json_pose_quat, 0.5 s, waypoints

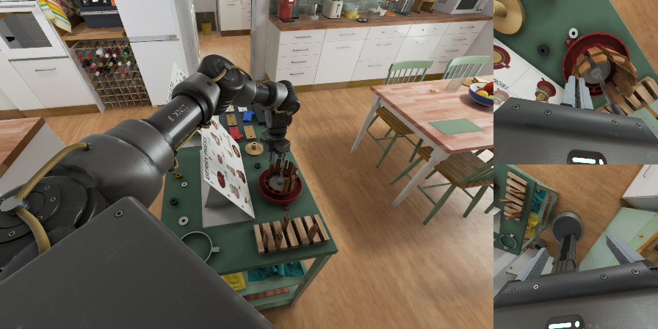R 321 -216 494, 0 0 -100, 0 -100 0, 110. L 645 340 134, 0 1 -100, -19 -98 -1, 5. Base. Head 38 46. Camera 113 49 737, 54 43 -72, 62 -78 0
{"right": {"position": [0.321, -0.216, 0.494], "rotation": [0.001, -1.000, 0.001, 0.000], "gripper": 0.110}, "left": {"position": [0.645, 0.340, 0.134], "rotation": [0.005, -0.995, 0.097, -0.002], "gripper": 0.005}, "base": [0.000, 0.000, 0.000], "head": [0.670, 0.811]}

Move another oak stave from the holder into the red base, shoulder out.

{"left": {"position": [0.645, 0.340, 0.133], "rotation": [0.003, -0.995, 0.097, 0.001], "gripper": 0.028}}
